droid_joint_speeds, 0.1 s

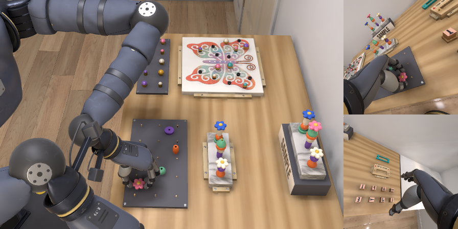R joints 96 45 -76 102 -112 87 -125, 587 -186 243, 0 0 -100, 100 0 0, 96, tips 15 -12 123, 21 106 124, 4 106 125, -13 107 122, -28 104 102. L joints 93 20 -111 116 54 -94 132, 472 69 20, 0 0 -100, -86 -52 0, 26, tips 15 -23 125, 24 -64 126, 6 -65 126, -10 -40 66, -21 -40 59. Torso joints 620. Camera 782 -426 890, -28 62 -73, 91 41 0

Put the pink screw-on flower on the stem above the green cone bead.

[0.04, -0.01, 0.02, -0.03, 0.04, 0.03, -0.03, 0.00, 0.000, 0.000, 0.000, 0.000, 0.000, 0.000, 0.000, 0.000, 0.000, 0.000, 0.000, 0.000, 0.000, 0.000, 0.000, 0.28, -0.05, 0.09, 0.01, 0.39, -0.11, 0.09, 0.90, 0.000, 0.015, 0.001, -0.003, -0.014, -0.002, 0.000, 0.000, 0.000, 0.000, 0.000, 0.000, 0.000, 0.000, 0.000, -0.026]
